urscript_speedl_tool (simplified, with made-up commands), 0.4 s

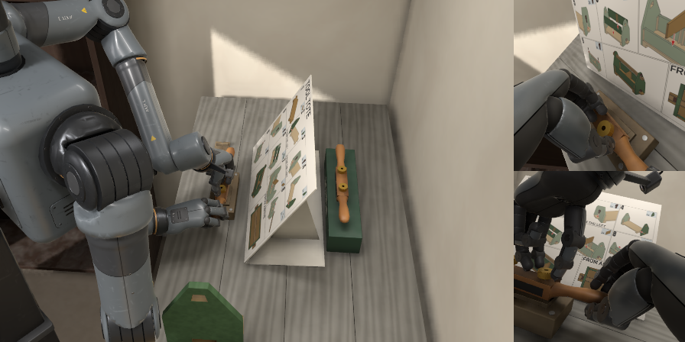R -101 998 895, 53 72 45, 83 -55 -8, 21, tips 17 28 124, 25 63 125, 6 66 125, -13 41 65. L -86 981 983, 0 100 -1, -36 -1 -93, 31, tips 16 -23 124, 26 -70 125, 6 -70 124, -13 -40 67. Base. Camera 1063, 0 69 73, 100 0 0

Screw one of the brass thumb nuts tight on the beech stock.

right: speedl(in_tool([0.000, 0.000, 0.000, 0.00, 0.00, 0.00]), a=5)
right: rq_move(206)
right: set_thumb([0.000, 0.000, 0.000])
right: set_index([0.000, 0.000, 0.000])
right: set_middle([0.000, 0.000, 0.000])
right: set_ring([0.000, 0.000, 0.000])
left: speedl(in_tool([-0.002, 0.002, 0.000, 0.00, -0.02, -0.58]), a=5)
left: rq_move(174)
left: set_thumb([0.000, 0.000, 0.000])
left: set_index([0.000, 0.000, 0.000])
left: set_middle([0.000, 0.000, 0.000])
left: set_ring([0.000, 0.000, 0.000])
set_base([0.000, 0.000, 0.000])
